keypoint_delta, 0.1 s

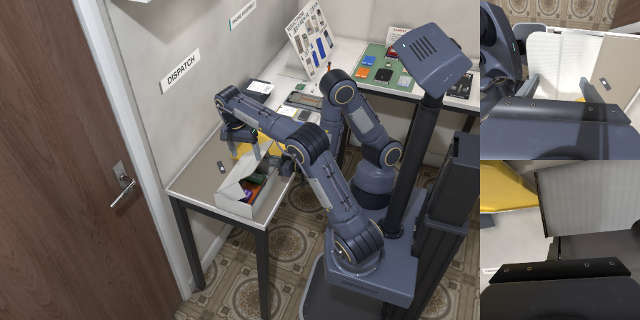R 26 1038 1070, -87 17 47, -48 -3 -88, 2. L -44 917 969, 18 98 -9, -87 20 44, 82. Base. Camera 1137, -5 70 72, 100 7 0

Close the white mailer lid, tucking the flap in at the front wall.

R500500500498501496502501504 L513520494498499500498500500 B500500500
